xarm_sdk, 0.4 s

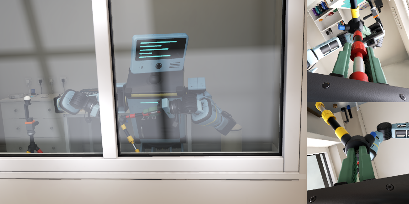R 520 -147 296, -2 90 -44, -100 1 6, 6. L 546 4 322, -15 -96 -22, 73 -26 64, 23. Base. Camera 2051 221 643, -98 -12 -17, -11 99 -4
right.set_servo_cartesian([520.3, -146.9, 295.8, 172.0, 63.8, -97.9])
right.set_gripper_position(48)
left.set_servo_cartesian([546.3, 4.4, 321.7, 109.0, 47.7, 5.3])
left.set_gripper_position(178)
base.move(0.0, 0.0, 0.0)

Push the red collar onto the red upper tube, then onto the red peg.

right.set_servo_cartesian([520.3, -146.9, 296.0, 172.0, 63.8, -97.8])
right.set_gripper_position(0)
left.set_servo_cartesian([541.8, -11.5, 318.8, 109.0, 47.9, 5.5])
left.set_gripper_position(0)
